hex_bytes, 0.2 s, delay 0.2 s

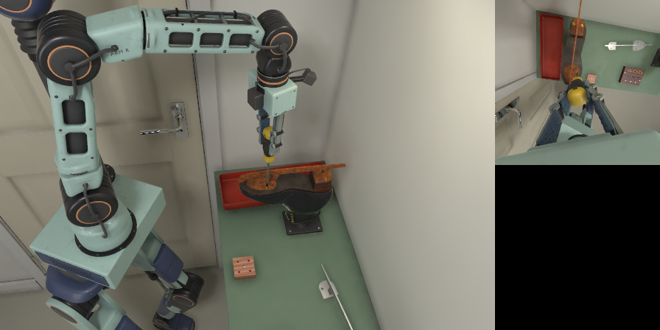R 51 695 665, 0 100 -1, 52 -1 -85, 32. Base. Camera 1891, 0 76 65, 100 0 0

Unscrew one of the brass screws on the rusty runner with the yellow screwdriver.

7FC7FA8017FA7F7D4DFFF800800800
